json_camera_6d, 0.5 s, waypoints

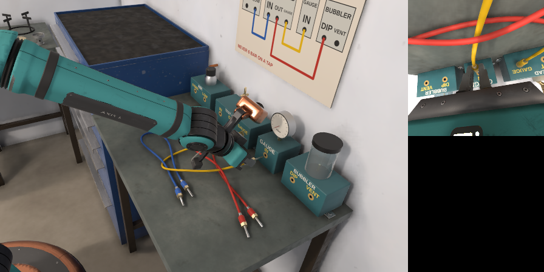R 122 66 861, 60 36 71, -49 -54 69, 13. Camera 606, 4 -80 -59
{"arm": {"position": [0.122, 0.066, 0.861], "rotation": [-0.632, 0.761, 0.147, -0.486, -0.537, 0.690], "gripper": 0.013}}

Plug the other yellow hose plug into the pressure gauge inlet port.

{"arm": {"position": [0.125, 0.065, 0.862], "rotation": [-0.629, 0.764, 0.147, -0.488, -0.535, 0.690], "gripper": 0.000}}
